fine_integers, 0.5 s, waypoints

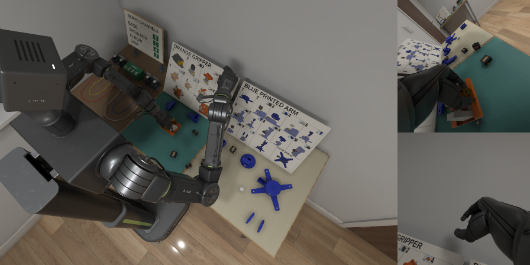R 583 -146 391, 63 56 -54, 68 -7 73, 11, tips 13 23 104, 13 56 105, 6 36 62, -9 33 56, -18 34 49. L 348 26 77, 0 0 -100, -16 99 0, 11, tips 13 -22 104, 13 -55 106, 5 -37 59, -8 -34 53, -18 -33 48. Base. Camera 80 -445 1049, 32 29 -90, 61 -79 -4
58340,-14602,39147,16733,20304,14258,1094,1267,2259,10424,1297,5612,10516,565,3614,6181,-862,3343,5568,-1850,3386,4886,34758,2600,7743,-2503,31298,-54,1104,1255,-2207,10415,1286,-5460,10569,525,-3682,5879,-786,-3378,5319,-1788,-3339,4791,0,0,0

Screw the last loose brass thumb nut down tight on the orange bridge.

58346,-14679,39125,16713,20296,14260,1060,1286,2273,10425,1288,5559,10515,480,3614,6133,-869,3411,5487,-1835,3387,4890,34733,2577,7842,-2500,31301,-54,514,1252,-2676,10420,1296,-5059,10470,529,-3672,6289,-786,-3378,5519,-1791,-3237,5010,0,-2,-2
